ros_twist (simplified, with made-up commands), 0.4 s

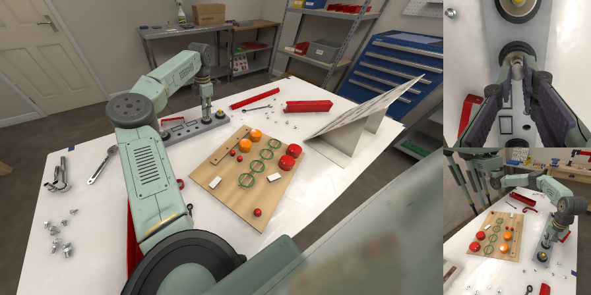R 808 -269 87, -1 0 -100, -100 -5 1, 13. Base. Head -29 48. Camera 225 -38 505, 59 -32 -74, -48 -88 0

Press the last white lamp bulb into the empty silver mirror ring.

twist: {linear: {x: 0.000, y: -0.001, z: -0.019}, angular: {x: 0.00, y: 0.00, z: 0.00}}
gripper: {position: 0.000}
cmd_vel: {linear: {x: 0.000, y: 0.000}, angular: {z: 0.000}}
head: {pan: 0.00, tilt: 0.00}
